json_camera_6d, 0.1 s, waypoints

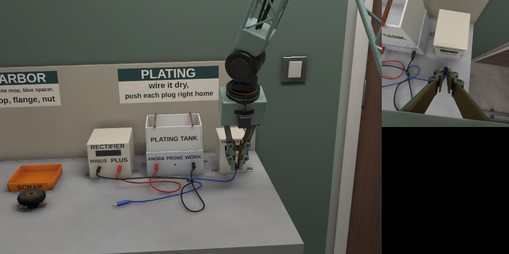R 137 102 1291, 0 80 61, 100 -4 5, 10. Base. Camera 584, -2 -95 -32
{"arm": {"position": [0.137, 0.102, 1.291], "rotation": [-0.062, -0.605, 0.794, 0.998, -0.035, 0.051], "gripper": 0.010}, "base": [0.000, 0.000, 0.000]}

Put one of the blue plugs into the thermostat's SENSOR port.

{"arm": {"position": [0.137, 0.108, 1.313], "rotation": [-0.062, -0.610, 0.790, 0.998, -0.043, 0.045], "gripper": 0.000}, "base": [0.000, 0.000, -0.001]}
